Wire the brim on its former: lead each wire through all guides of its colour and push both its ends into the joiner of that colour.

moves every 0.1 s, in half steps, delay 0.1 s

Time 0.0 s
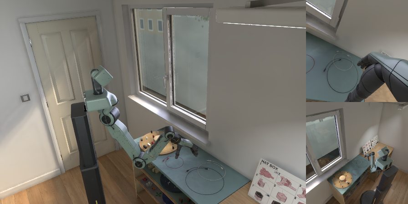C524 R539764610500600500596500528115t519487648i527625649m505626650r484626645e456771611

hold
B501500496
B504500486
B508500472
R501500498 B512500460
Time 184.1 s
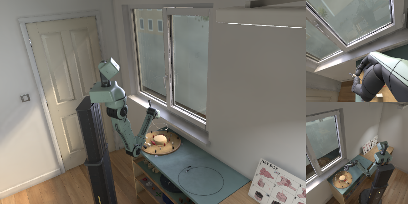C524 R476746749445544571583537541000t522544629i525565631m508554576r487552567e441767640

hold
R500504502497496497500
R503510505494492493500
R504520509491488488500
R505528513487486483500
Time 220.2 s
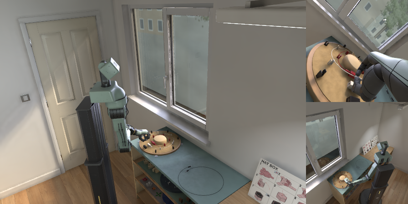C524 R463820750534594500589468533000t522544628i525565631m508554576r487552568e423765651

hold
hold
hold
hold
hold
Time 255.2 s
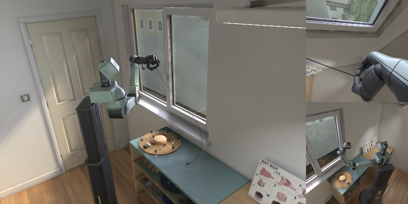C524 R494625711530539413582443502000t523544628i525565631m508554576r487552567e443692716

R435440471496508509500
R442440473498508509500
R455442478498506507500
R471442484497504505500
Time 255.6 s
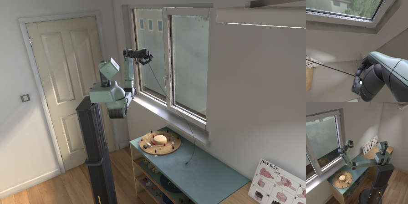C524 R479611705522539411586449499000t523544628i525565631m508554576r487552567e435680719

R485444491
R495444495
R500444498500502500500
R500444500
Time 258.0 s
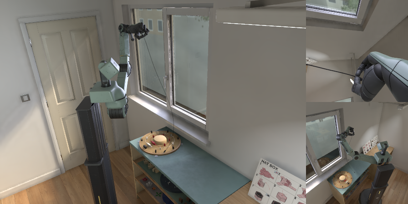C524 R476563704520538410587450498000t522544629i525565631m508554576r487552567e432626711

hold
hold
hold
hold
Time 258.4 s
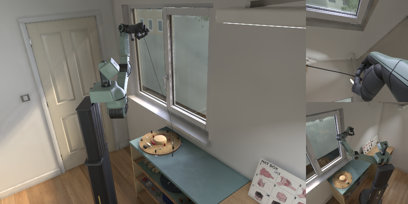C524 R476563704520538410587450498000t522544629i525565631m508554576r487552567e432626711

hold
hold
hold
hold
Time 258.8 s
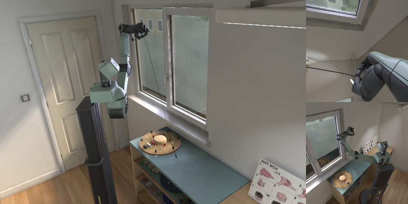C524 R476563704520538410587450498000t522544629i525565631m508554576r487552567e432626711

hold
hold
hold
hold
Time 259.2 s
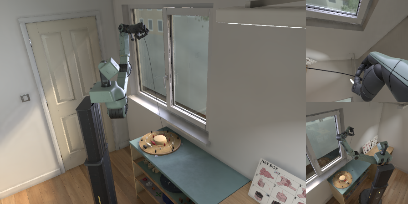C524 R476563704520538410587450498000t522544629i525565631m508554576r487552567e432626711

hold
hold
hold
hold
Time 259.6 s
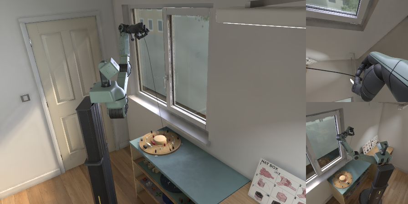C524 R476563704520538410587450498000t522544629i525565631m508554576r487552567e432626711

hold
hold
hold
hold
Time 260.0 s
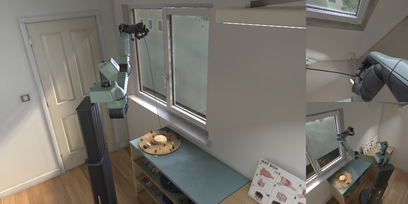C524 R476563704520538410587450498000t522544629i525565631m508554576r487552567e432626711

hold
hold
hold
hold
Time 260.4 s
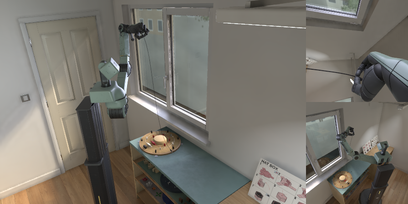C524 R476563704520538410587450498000t522544629i525565631m508554576r487552567e432626711

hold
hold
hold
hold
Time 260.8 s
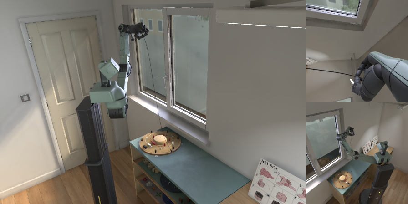C524 R476563704520538410587450498000t522544629i525565631m508554576r487552567e432626711

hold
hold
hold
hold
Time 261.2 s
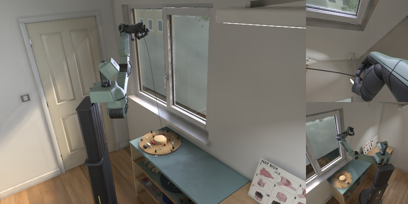C524 R476563704520538410587450498000t522544629i525565631m508554576r487552567e432626711

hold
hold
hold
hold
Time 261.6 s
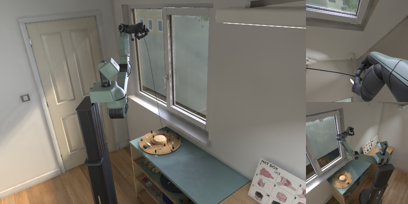C524 R476563704520538410587450498000t522544629i525565631m508554576r487552567e432626711

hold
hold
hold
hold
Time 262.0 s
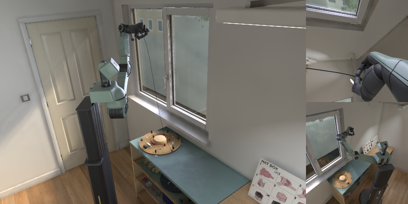C524 R476563704520538410587450498000t522544629i525565631m508554576r487552567e432626711

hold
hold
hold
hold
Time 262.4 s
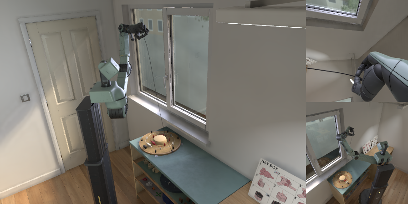C524 R476563704520538410587450498000t522544629i525565631m508554576r487552567e432626711

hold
Rt503514494i504483487
hold
hold
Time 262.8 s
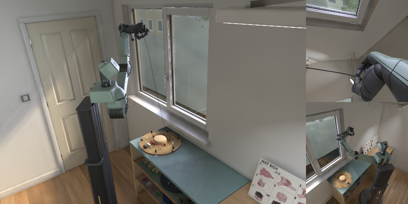C524 R476563704520538410587450498000t522544629i525565631m508554576r487552567e432626711

hold
hold
hold
hold
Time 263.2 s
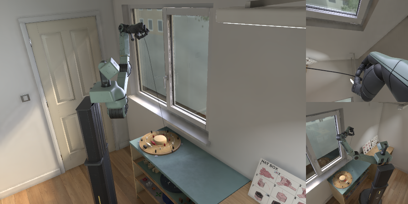C524 R476563704520538410587450498000t522544629i525565631m508554576r487552567e432626711

hold
hold
hold
hold
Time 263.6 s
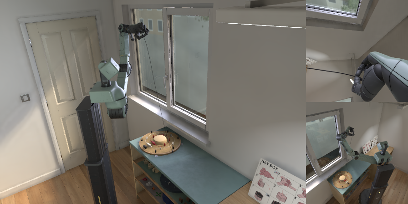C524 R476563704520538410587450498000t522544629i525565631m508554576r487552567e432626711

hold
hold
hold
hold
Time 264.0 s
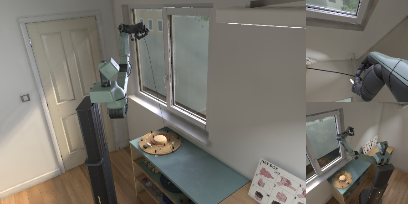C524 R476563704520538410587450498000t522544629i525565631m508554576r487552567e432626711

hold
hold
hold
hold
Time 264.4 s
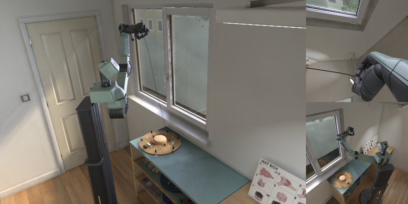C524 R476563704520538410587450498000t522544629i525565631m508554576r487552567e432626711

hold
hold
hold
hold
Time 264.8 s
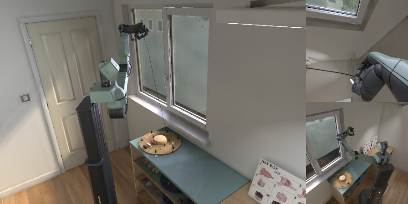C524 R476563704520538410587450498000t522544629i525565631m508554576r487552567e432626711

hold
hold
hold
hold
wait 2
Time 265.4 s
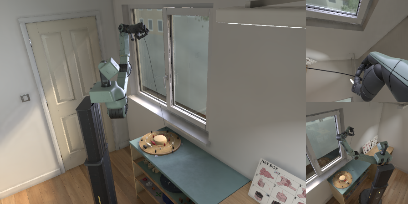C524 R476563704520538410587450498000t522544629i525565631m508554576r487552567e432626711

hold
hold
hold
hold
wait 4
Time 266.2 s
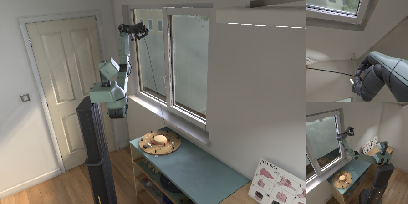C524 R476563704520538410587450498000t522544629i525565631m508554576r487552567e432626711

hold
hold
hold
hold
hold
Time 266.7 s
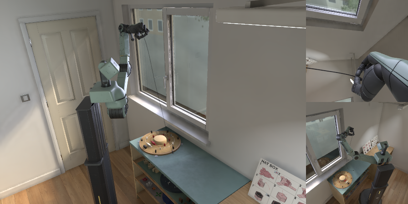C524 R476563704520538410587450498000t522544629i525565631m508554576r487552567e432626711

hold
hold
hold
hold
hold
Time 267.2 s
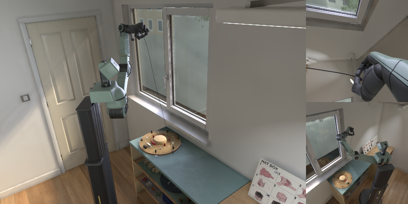C524 R476563704520538410587450498000t522544629i525565631m508554576r487552567e432626711

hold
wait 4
R489508507499504494500
R479518514497508486500
R467528525497512478500
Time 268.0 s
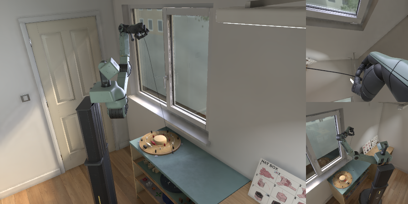C524 R475564704520538409586449497000t522544629i525565631m508554576r487552567e432627711

R457536535495516472500
R453540536494516468500
R453542534494518468500
R454542532495520470500
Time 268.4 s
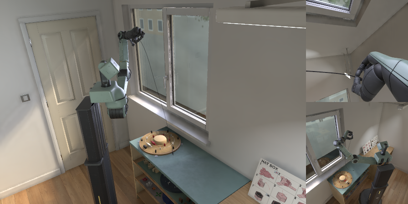C524 R467571711517531406573432491000t522544629i525565631m508554576r487552567e429641716

R456540531495520470500
R457540533494518468500
R455540534494518468500
R458538531495518472500
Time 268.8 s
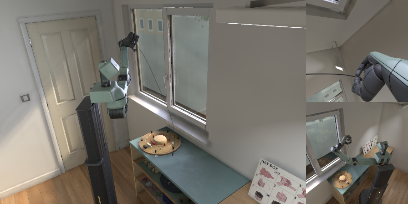C524 R458578717511524404556419486000t522544629i525565631m508554576r487552567e428652719

R465532527496516476500
R479524515497510486500
R491514504499504494500
R498508499
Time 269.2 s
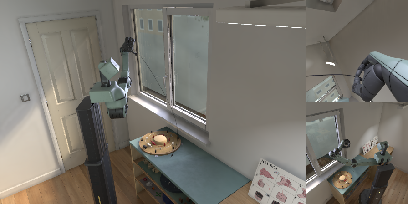C524 R449586724505518402537408485000t522544629i525565631m508554576r487552567e428658719

R500508498
R500508498
R500508500500502500500
R500508500
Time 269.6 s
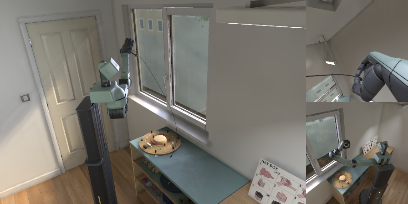C524 R448588724504518402536408484000t522544629i525565631m508554576r487552567e428660720

R501508498
R500508498
R500508500
R500508500
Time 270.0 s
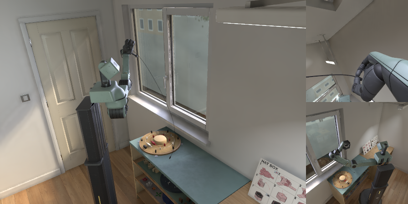C524 R448590724504518402536408484000t522544629i525565631m508554576r487552567e428662720

R502510500
R508512500
R515514501t504514495i504482486
R520516499
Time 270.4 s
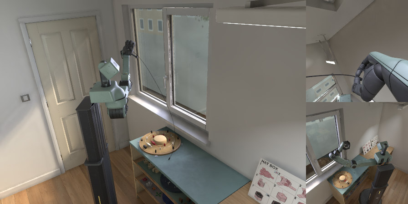C524 R449593724504518402536408484000t522544629i525565631m508554576r487552567e429665720

R527520500
R527536502
R525554502
R521578503
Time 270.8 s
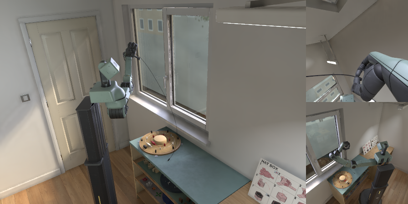C524 R454598724504518402536408484000t523544629i525565631m508554576r487552567e432670720

R519594502
R517602502
R517602502500498502500
R516598504500492502500
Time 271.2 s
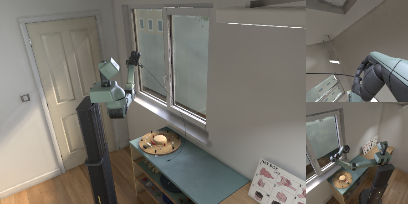C524 R459618724504518402536408484000t523544629i525565631m508554576r487552567e435687718

R512594505502484501500
R503588512503472503500
R496584517503460505500
R495584520504456507500
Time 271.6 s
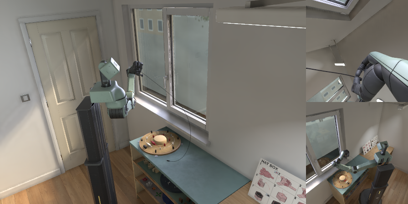C524 R462636725512518402539409487000t523544629i525565631m508554576r487552567e432703714

R495588520506456507500
R497596521506458507500
R499598521504462509500
R500580518504470507500
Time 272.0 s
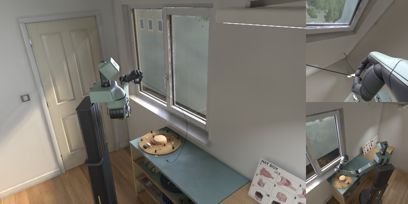C524 R463659731545523414546411500000t523544629i525565631m508554576r487552567e422719707

R499556513503480505500
R499530506503490503500
hold
hold
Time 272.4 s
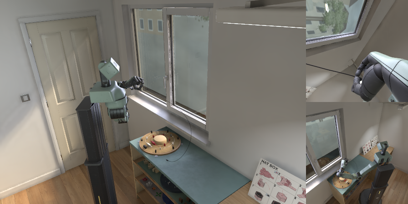C524 R463672734557527422549413506000t523544629i525565631m508554576r487552567e418727702

hold
hold
hold
hold
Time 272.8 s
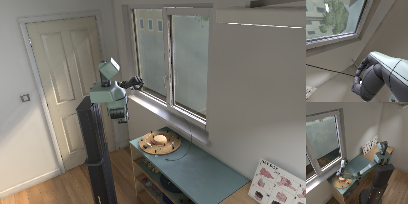C524 R463673735557527423550413506000t523544629i525565631m508554576r487552567e418727702

hold
hold
hold
hold
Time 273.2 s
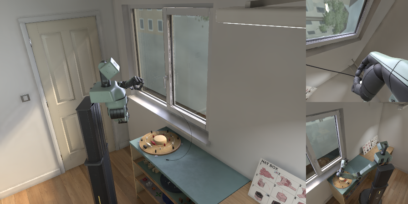C524 R463673734557527423550413506000t523544629i525565631m508554576r487552567e418727702

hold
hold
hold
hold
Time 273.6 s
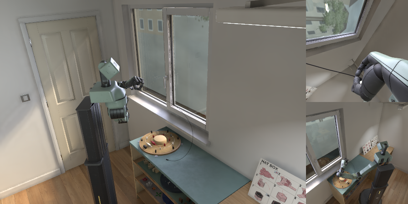C524 R463673734557527423549413506000t523544629i525565631m508554576r487552567e418727702

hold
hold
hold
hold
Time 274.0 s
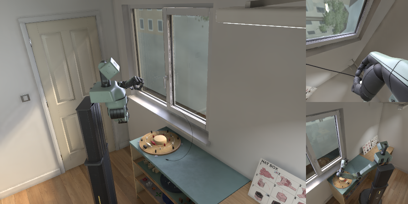C524 R463673734557527423549413506000t523544629i525565631m508554576r487552567e418727702

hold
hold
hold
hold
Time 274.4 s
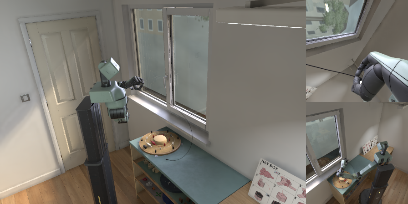C524 R463673734557527423549413506000t523544629i525565631m508554576r487552567e418727702

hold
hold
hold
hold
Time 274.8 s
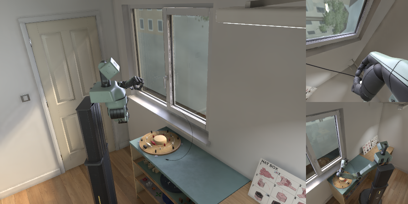C524 R463673734557527423549413506000t523544629i525565631m508554576r487552567e418727702

R500512500500496500500
R499526504500492502500
R498546509499488506500
R499562511500484508500
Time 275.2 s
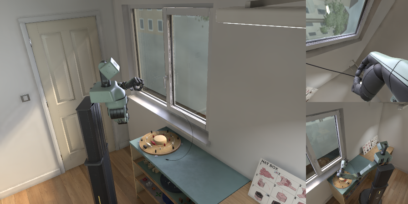C524 R463675735559528424550414507000t523544629i525565631m508554576r487552567e417729700

R499570511500482510500
R499568513501480512500
R497560511502478516500
R496552509503478520500
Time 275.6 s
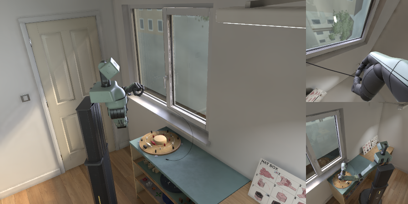C524 R464690738567533433555418514000t523544629i525565631m508554576r487552567e415736694

R496546509501478522500
R496542509502478524500
R496540507502478524500
R496540507502478524500
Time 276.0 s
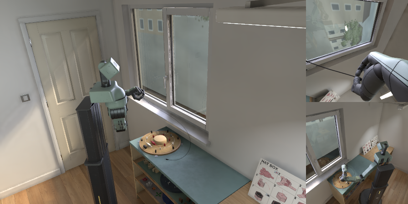C524 R463702741570545445565427523000t523544629i525565631m508554576r487552567e413741690

R498540507502478524500
R498536507503480522500
R499526504502484516500
R499516504500490510500
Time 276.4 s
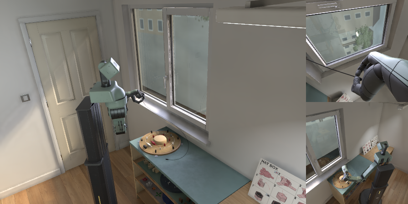C524 R462711743569558457572439534000t523544629i525565631m508554576r487552567e412745685

R500508502501496506500
hold
R500500500500500500500
hold
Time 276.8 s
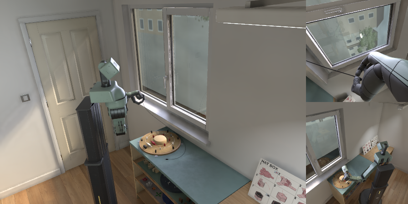C524 R462714744568562461573443537000t523544629i525565631m508554576r487552567e413745684

hold
hold
hold
hold
